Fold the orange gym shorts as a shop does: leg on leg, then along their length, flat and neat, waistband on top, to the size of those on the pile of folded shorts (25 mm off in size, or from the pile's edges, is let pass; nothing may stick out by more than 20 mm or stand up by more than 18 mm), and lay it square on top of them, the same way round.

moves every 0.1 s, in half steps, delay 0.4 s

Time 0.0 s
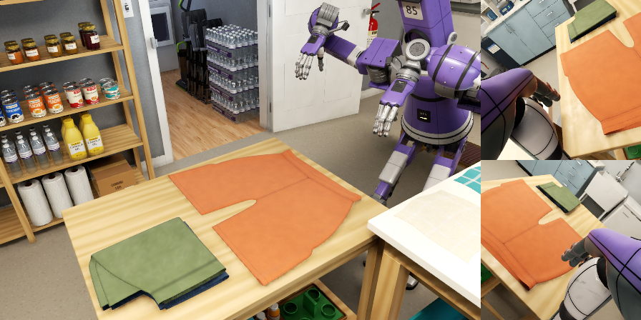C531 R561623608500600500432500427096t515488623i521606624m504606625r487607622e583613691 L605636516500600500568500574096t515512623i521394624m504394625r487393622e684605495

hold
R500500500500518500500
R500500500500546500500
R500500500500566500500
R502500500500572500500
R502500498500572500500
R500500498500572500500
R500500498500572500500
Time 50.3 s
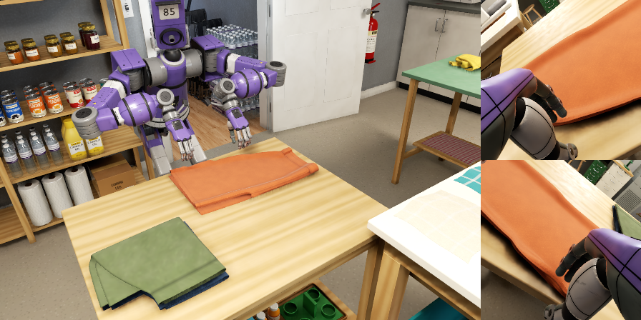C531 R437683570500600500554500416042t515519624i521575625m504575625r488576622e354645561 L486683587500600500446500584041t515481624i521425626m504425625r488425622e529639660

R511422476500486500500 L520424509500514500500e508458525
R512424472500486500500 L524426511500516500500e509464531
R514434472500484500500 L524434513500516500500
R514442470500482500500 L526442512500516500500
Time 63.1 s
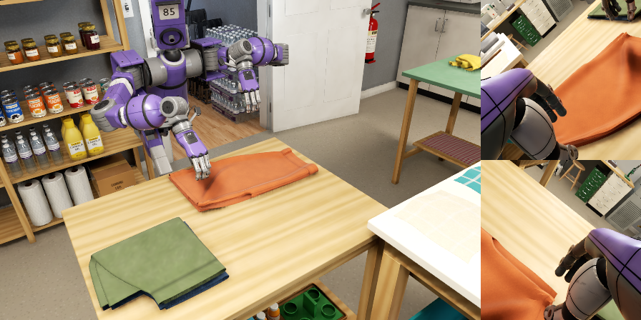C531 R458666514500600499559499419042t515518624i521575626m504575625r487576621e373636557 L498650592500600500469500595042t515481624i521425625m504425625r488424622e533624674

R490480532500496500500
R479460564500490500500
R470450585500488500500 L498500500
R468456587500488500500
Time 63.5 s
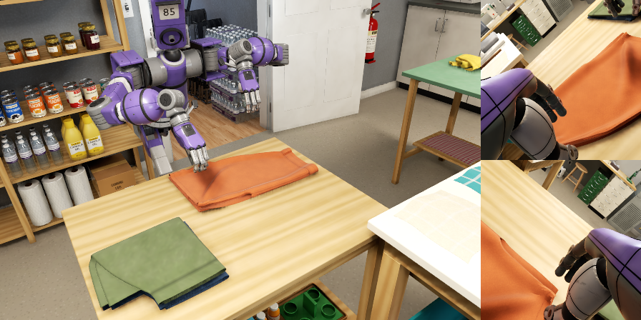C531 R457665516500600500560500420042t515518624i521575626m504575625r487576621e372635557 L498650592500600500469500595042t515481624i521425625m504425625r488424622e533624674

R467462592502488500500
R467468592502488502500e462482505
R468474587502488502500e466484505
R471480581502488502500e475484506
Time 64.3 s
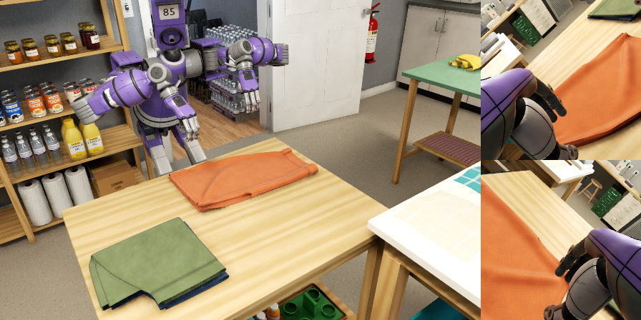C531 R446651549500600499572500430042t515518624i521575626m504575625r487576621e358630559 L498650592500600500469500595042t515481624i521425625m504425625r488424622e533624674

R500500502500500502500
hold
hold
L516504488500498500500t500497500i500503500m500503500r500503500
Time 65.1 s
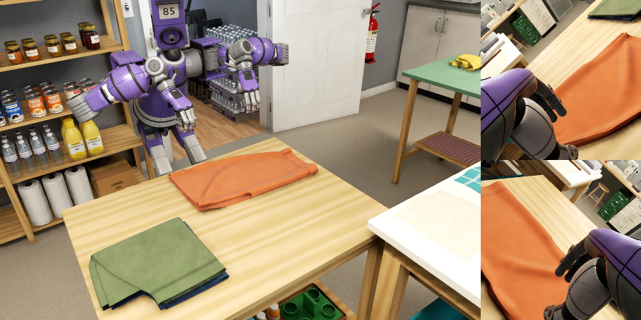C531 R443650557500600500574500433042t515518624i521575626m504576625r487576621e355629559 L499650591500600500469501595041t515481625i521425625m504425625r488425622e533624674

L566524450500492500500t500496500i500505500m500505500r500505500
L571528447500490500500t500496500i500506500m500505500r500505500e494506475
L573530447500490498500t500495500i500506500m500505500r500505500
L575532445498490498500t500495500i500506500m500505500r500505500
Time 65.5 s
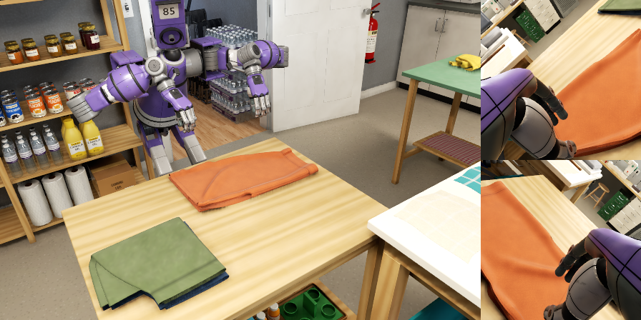C531 R443650557500600500574500433042t515518624i521575626m504576625r487576621e356629559 L509653583500600500465499594027t515474625i521432626m504432625r488432622e533626671

L571536445498492498500t500495500i500506500m500505500r500505500
L569538448498492498500t500495500i500505500m500505500r500505500
L569540448500490498500t500495500m500504500r500504500
L566542450500490498500t500495499i500504499
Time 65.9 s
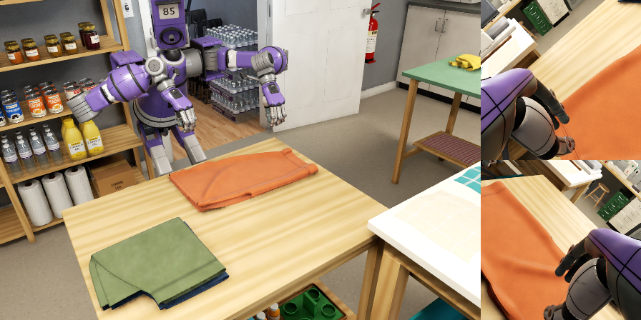C531 R443650557500600500574500433042t515518624i521575626m504575625r487576621e356629559 L524659572499600501458499591015t515469625i521439626m504438625r488438622e531628665

L562542453498492498500t501486495i499508497m500504498
L557544458498494498500t499499500i500499500m500501500e482510460
L553542460498494500500t499503501i500497501
L547542465498494498500
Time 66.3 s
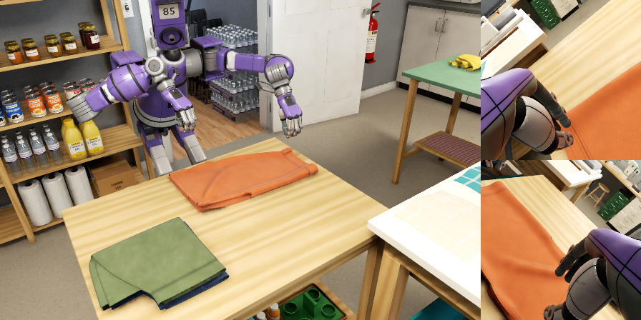C531 R443650557500600500574500433042t515518624i521575626m504576625r487576621e356629559 L538667561500600501453499588004t516463624i521445625m504444625r488443622e528632657

L542540468498494498500m500499500
L534538473500494498500
L529534476
L523530480
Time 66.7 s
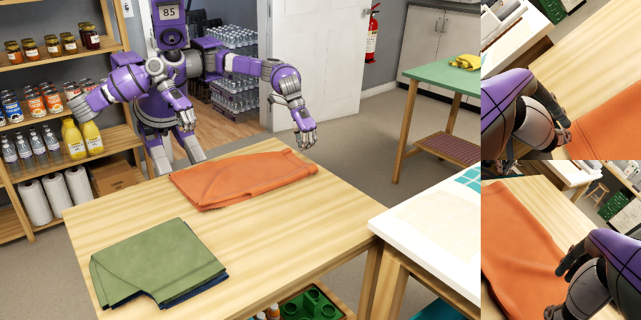C531 R443650557500600500574500433042t515518624i521575626m504576625r487576621e356630559 L549676553499600501449499586002t515462624i521444625m504445625r488444622e524634648

L520528483498498498500
L511528490
L503532495
L502534500
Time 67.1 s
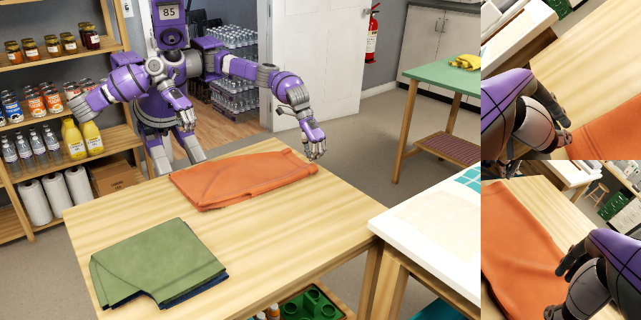C531 R443650557500600500574500433042t515518624i521575626m504576625r487576621e356630559 L555683548500600501447499585003t515462624i521444626m504444625r488444622e518636639

L500532500
L500524500
L498520500
L500518500
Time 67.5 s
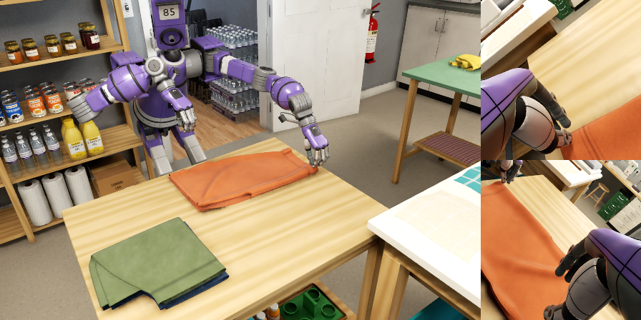C531 R443650557500600500574500433042t515518624i521575626m504576625r487576621e356630559 L556690547500600500446500584003t515462624i521444626m504444625r488444622e515639637

L500514498
L500510500
L500506500
hold
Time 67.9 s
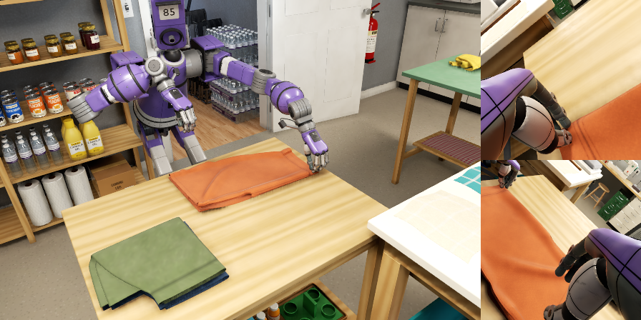C531 R443650557500600500574500433042t515518624i521575626m504576625r487576621e356630559 L556694547500600500446500584003t515462624i521444626m504444625r488444622e515641637

L500504500m500499501
Lt501500500
hold
hold
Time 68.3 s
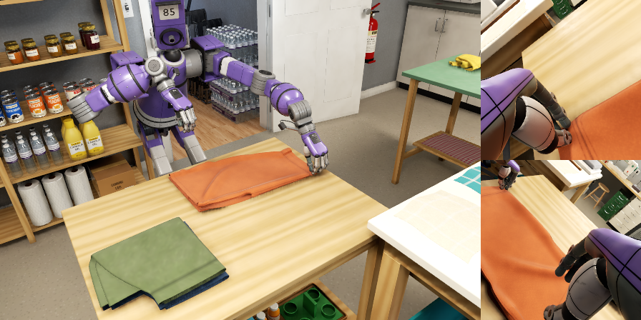C531 R443650557500600500574500433042t515518624i521575626m504576625r487576621e356630559 L556695547500600500446500584003t515462624i521444626m504445625r488444622e514642636

L500496502
L500488502m500498502
L498474502t501501501
L494464501m500499500
L486458502m500501499
L480458505t500499500e519478518
L473458508
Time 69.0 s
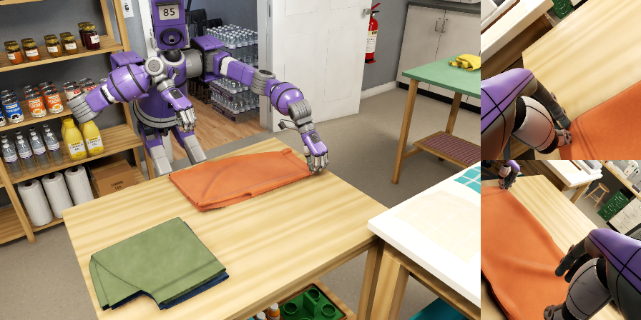C531 R443650557500600500574500433042t515518624i521575626m504576625r487576621e356630559 L556694547500600500446500584003t515462624i521444626m504444626r488444622e515641637

L471464510
R500500500 L479480507
L492492503
hold
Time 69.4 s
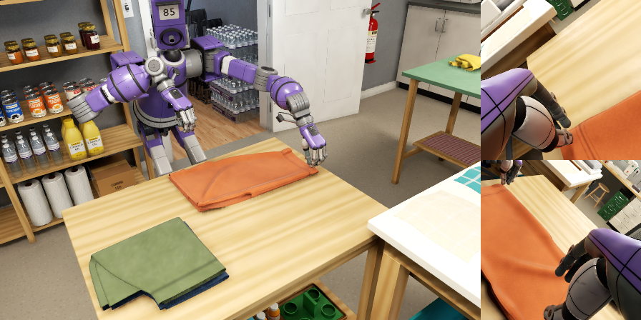C531 R443649557500600500574500433042t515518624i521575626m504576625r487576621e356629559 L553685548501600500446501584003t516462625i521444626m504444626r488444622e519637641

hold
hold
hold
L500498500
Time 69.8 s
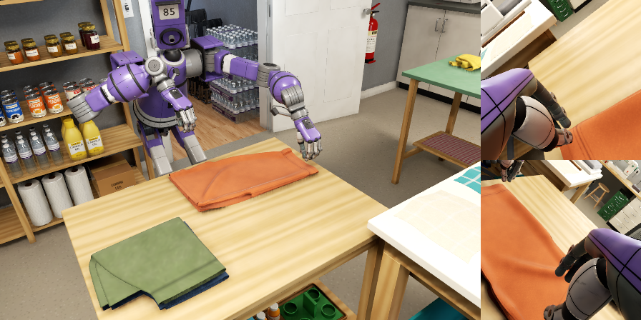C531 R443650557500600500574500433042t515518624i521575626m504576625r487576621e356629559 L550681549500600500446500584003t516462625i521444626m504444626r488444622e521636643

hold
L500498500
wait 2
L485520478
L468540458
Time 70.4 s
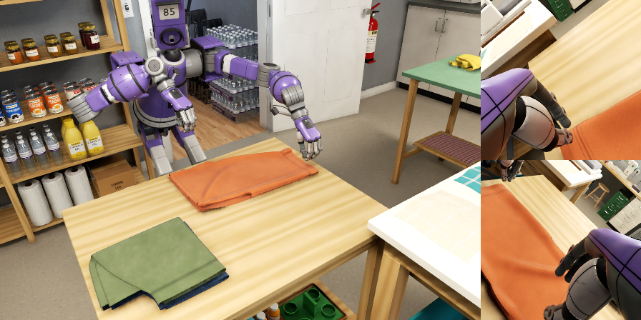C531 R443649557500600500574500433042t515518624i521575626m504576625r487576621e356629559 L550681549500600500446500584003t516462625i521444626m504444626r488444622e520636643

L458538445
L463522451
L473518466
L485528480
L497534492500498500500
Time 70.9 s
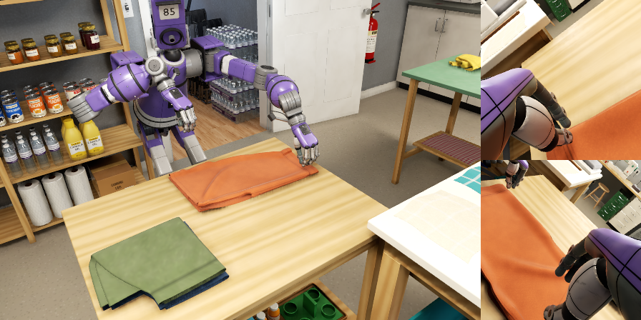C531 R443650557500600500574500433042t515518624i521575626m504576625r487576621e356629559 L545687542500600500446500584003t516462625i521444626m504444626r488444622e515638636

L497534496
L500526500
L500516502
L500508500
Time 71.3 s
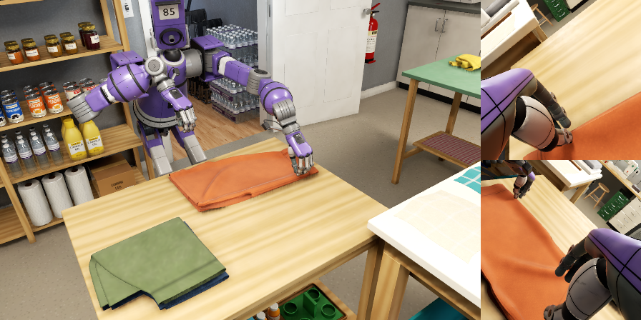C531 R443649557500600500574500433042t515518624i521575626m504576625r487576621e356629559 L541692537500600500446500584003t516462625i521444626m504444626r488444622e509640631

hold
L500502500
L500500500t499500500
L500492500t499501499
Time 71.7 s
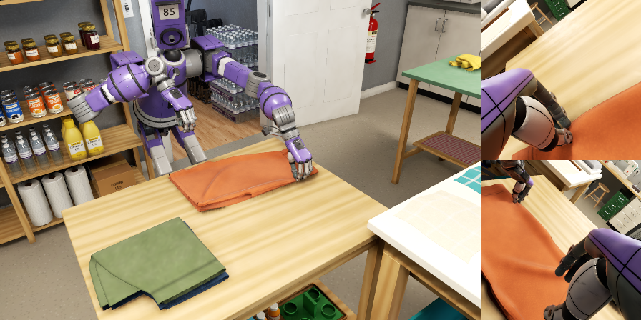C531 R443649557500600500574500433042t515518624i521575626m504576625r487576621e356629559 L541695537500600500446500584003t516462625i521444626m504444626r488444622e508642630

L500482500
L498470498
L493462495
L473464484
L454474472t500499501
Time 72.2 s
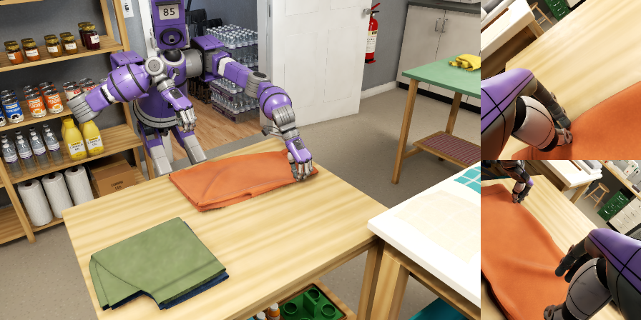C531 R443650557500600500574500433042t515518624i521575626m504576625r487576621e356629559 L541694537500600500446500584003t515462624i521444626m504444626r488444622e509641631

L440490464e470486472
L438502464
L456516474
L476528485
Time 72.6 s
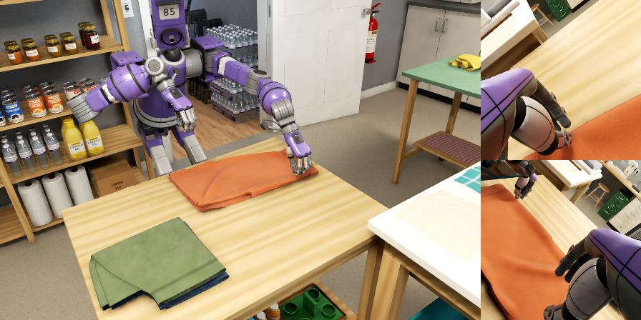C531 R443649557500600500574500433042t515518624i521575626m504576625r487576621e356629559 L537688535500600500446500584004t515463624i521444626m504444626r488444622e507638629

L491534493
L498534498
L500526500
L500516500
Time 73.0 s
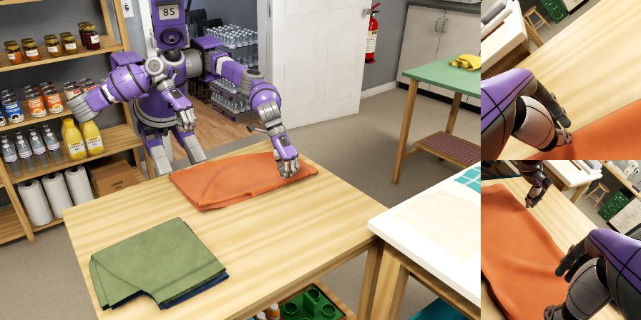C531 R443649557500600500574500433042t515518624i521575626m504576625r487576621e356629559 L527689529500600500446500584003t515462625i521444626m504444626r488444622e501638624

L500508500
hold
hold
L500500500
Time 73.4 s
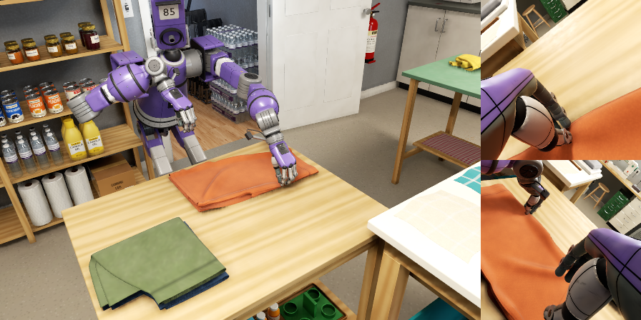C531 R443649557500600500574500433042t515518624i521575626m504576625r487576621e356629559 L526695529500600500446500584003t515462625i521444626m504444626r488444622e500641623

L500492500t501501499
L500482500
L498470498
L493462495
L473464484
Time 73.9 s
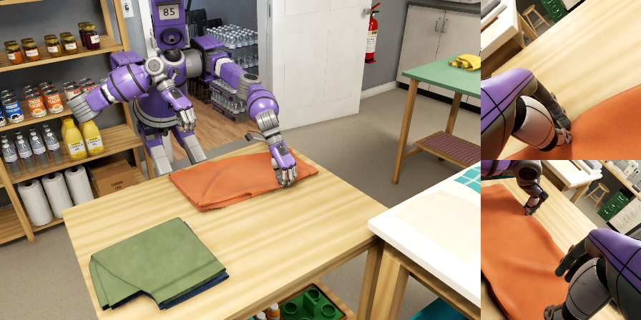C531 R443650557500600500574500433042t515518624i521575626m504576625r487576621e356629559 L526695529500600500446500584003t515462625i521444626m504444626r488444622e500641623

L452474475t500500501
L439490466
L441502466
L456518474
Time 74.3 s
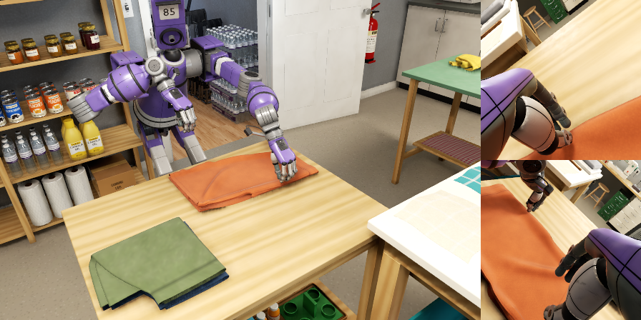C531 R443649557500600500574500433042t515518624i521575626m504576625r487576621e356629559 L524688527500600500446500584004t515463624i521444626m504444626r488444622e499638622

L476528485
L491534495
L498532498
L500526500
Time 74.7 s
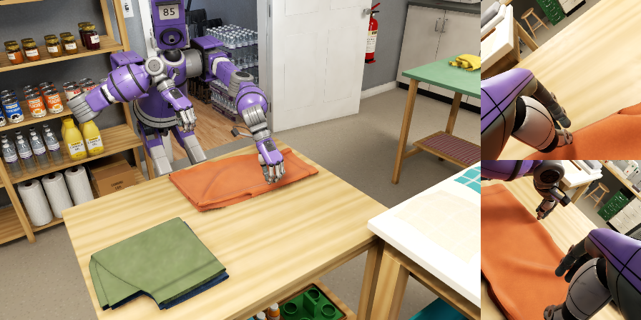C531 R443649557500600500574500433042t515518624i521575626m504576625r487576621e356629559 L513688521500600500446500584004t515463625i521444626m504444626r488444622e489637616

L500518500
L500508500
hold
hold
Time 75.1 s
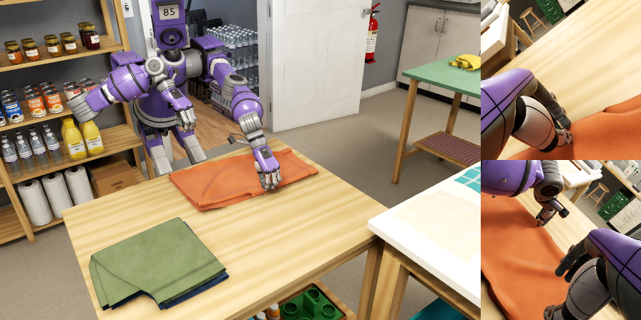C531 R443649557500600500574500433042t515518624i521575626m504576625r487576621e356629559 L512694521500600500446500584004t515463625i521444626m504444626r488444622e484639615

L500500500
L500492500t499500499i500501499
L500482500
L498470498
L496462499
L495462505500502500500i500500501
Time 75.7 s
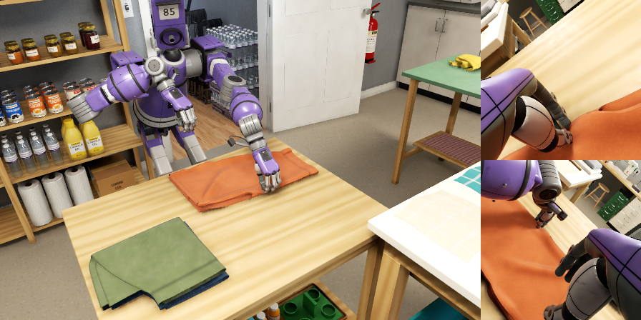C531 R443649557500600500574500433042t515518624i521575626m504576625r487576621e356629559 L512695521500600500446500584004t515462625i521444626m504444625r488444622e484639615

L496466513e550486523
L499466522500502500500
R500500500 L494462529500504502500t500500501
L493458537500504502500
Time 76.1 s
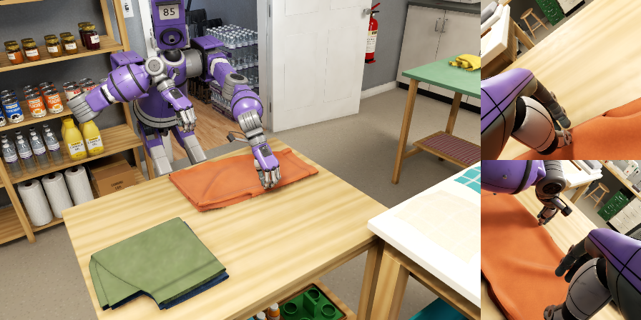C531 R443649557500600500574500433042t515518624i521575626m504576625r487576621e356629559 L511689520500600500446500584003t515462624i521445625m504444625r488444622e488637616

L492452544500504500500
L491450550500504500500
L490450554502506502500
L489450562502508502500
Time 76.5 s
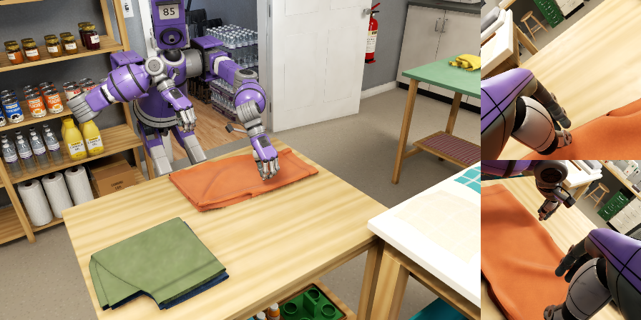C531 R443650557500600500574500433042t515518624i521575626m504576625r487576621e356629559 L510682525500600500448500585003t514463624i521445626m504444625r488444622e501634623

L488450568502508502500e550478551
L485452575500508502500e551476559
L483454579500508502500
L484456585502510502500
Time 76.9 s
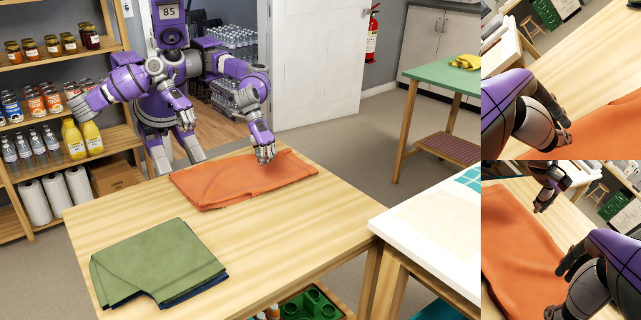C531 R443649557500600500574500433042t515518624i521575626m504576625r487576621e356629559 L508672536501600500451501587003t514462625i521445626m504444625r488444622e512631633

L485456589502510502500
L485462589502510500500
L483466589502510500500
L482470587502510502500e528488567
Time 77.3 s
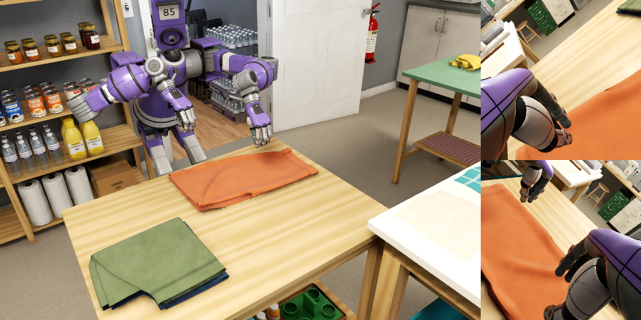C531 R443650557500600500574500433042t515518624i521575626m504576625r487576621e356630559 L505662552500600499456501590003t514462625i521445626m504444625r488444622e522627645

L482474587502510502500e524486565
L484478583502508502500e519486562
L485482575502508502500
L487484564500508502500
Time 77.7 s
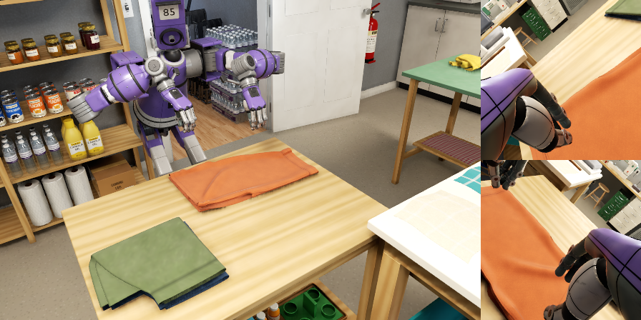C531 R443649557500600500574500433042t515518624i521575626m504576625r487576621e356630559 L502655570501600499462501592003t514462625i521445626m504444625r488444622e529625659

L489486552
L494494529502504500500
L498496512502502500500
L500500500
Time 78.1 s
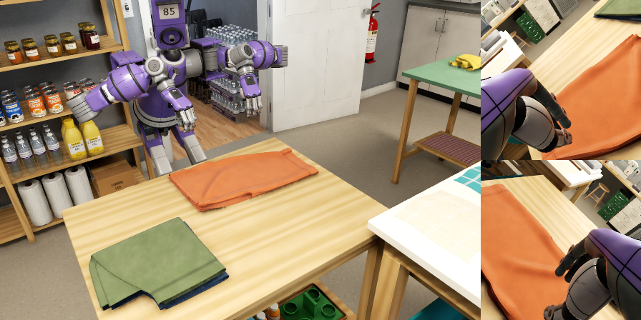C531 R443650557500600500574500433042t515518624i521575626m504576625r487576621e356629559 L499651586500600500467500595003t514462625i521445626m504444625r488444622e533623671

hold
hold
hold
B500502498
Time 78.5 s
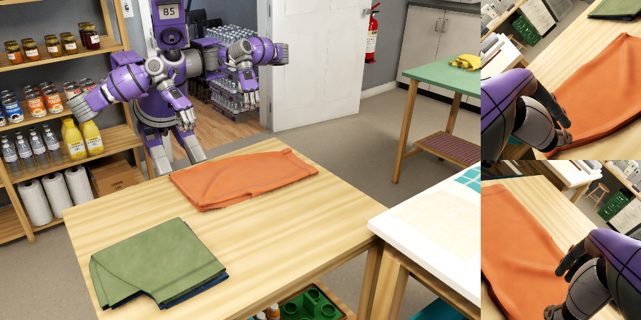C531 R443649557500600500574500433042t515518624i521575626m504576625r487576621e356629559 L498649592500600500469500595003t514462625i521445626m504444625r488444622e533623674

B500504497
B500505496
B500506495
B501508493
B501510492
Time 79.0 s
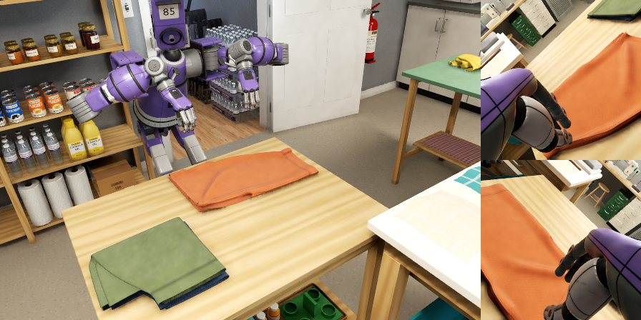C531 R443649557500600500574500432042t515518624i521575626m504576625r487576621e356629560 L498649592500600500470500595003t514462625i521445626m504444625r488444622e534623674

B500511491
B500512490
B500514488
B500515487
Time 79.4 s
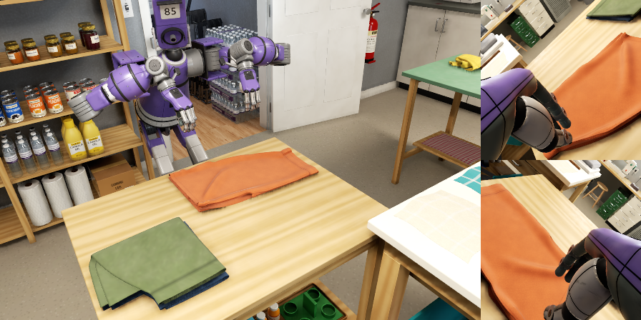C531 R443649558500600500573500431042t515518624i521575626m504576625r487576621e356629562 L499649591500600500471500596003t514462625i521445626m504444625r488444622e536623673

B500517486
B500518485
B500519484
B501520483
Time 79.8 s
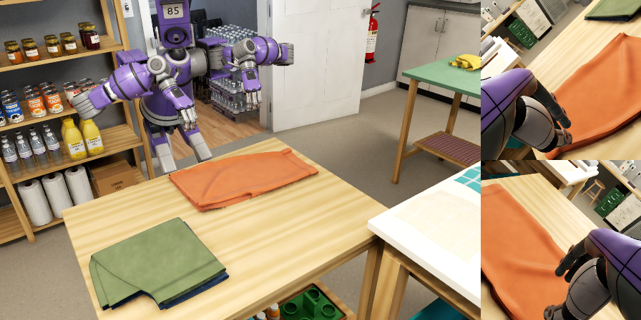C531 R444649559500600500570500429042t515518624i521575626m504576625r487576621e357629567 L500649591500600500474500597003t514462625i521445626m504444625r488444622e541623671

B501522481
B501523480
B500524480
B500525479
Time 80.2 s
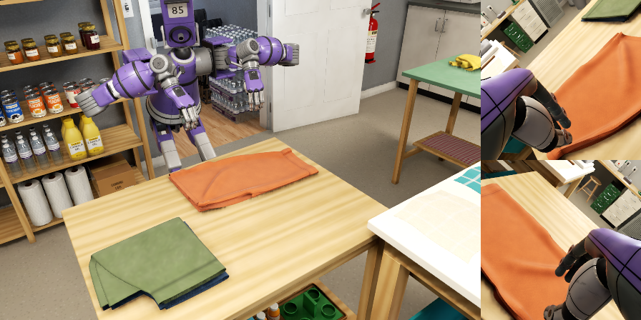C531 R445649562500600500567500426042t515518624i521575626m504576625r487576621e359629573 L503649591500600500478500598003t514462625i521445626m504444625r488444622e547623669

B500527477
B501528476
B501530476
B501530475
